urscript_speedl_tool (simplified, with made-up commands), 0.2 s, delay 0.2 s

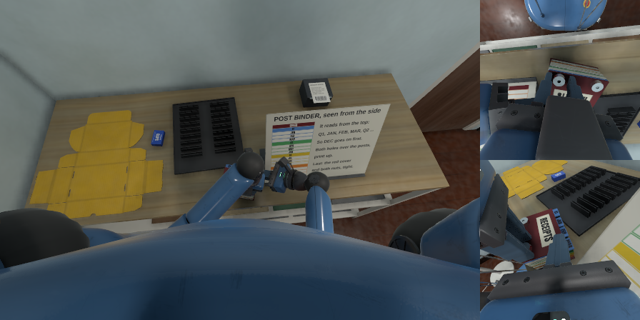R 62 765 286, -81 49 33, 38 0 93, 0. L 29 763 224, 0 100 0, -98 0 17, 32. Base. Head 0 66. Camera 854, 0 91 41, 100 0 0

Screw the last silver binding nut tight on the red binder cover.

right: speedl(in_tool([0.000, 0.000, 0.000, 0.00, 0.00, 0.00]), a=5)
right: rq_move(255)
left: speedl(in_tool([-0.002, -0.001, 0.000, 0.00, -0.01, -2.13]), a=5)
left: rq_move(167)
set_base([0.000, 0.000, 0.00])
set_head([0.00, 0.00])
